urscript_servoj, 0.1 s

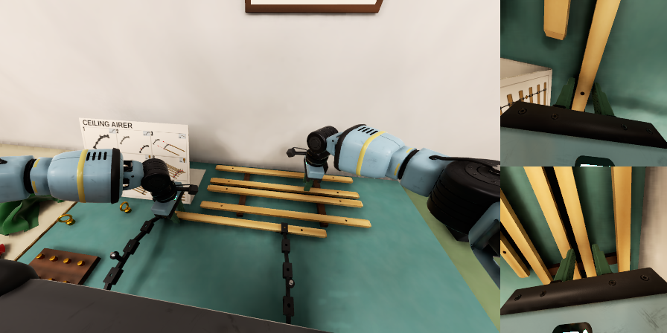R joints 107 17 -103 58 94 -75 -49, 619 -148 62, 0 1 -100, 100 0 0, 32. L joints 113 56 -118 108 82 -63 -36, 445 308 22, 0 -2 -100, -100 -1 0, 33. Torso joints 445. Base. Head 8 44. Camera 173 11 562, 71 10 -69, 14 -99 0
servoj([1.8709, 0.2991, -1.7974, 1.0173, 1.6403, -1.3123, -0.8488]) # right
rq_move(181) # right
servoj([1.9686, 0.9800, -2.0613, 1.8808, 1.4353, -1.1011, -0.6297]) # left
rq_move(178) # left
set_torso([0.445])
set_base([0.000, 0.000, 0.0000])
set_head([0.1395, 0.7669])

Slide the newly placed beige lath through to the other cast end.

servoj([1.9595, 0.9424, -2.0473, 1.8895, 1.4274, -1.1085, -0.5799]) # left
set_base([0.000, 0.000, 0.0001])
set_head([0.1425, 0.7654])
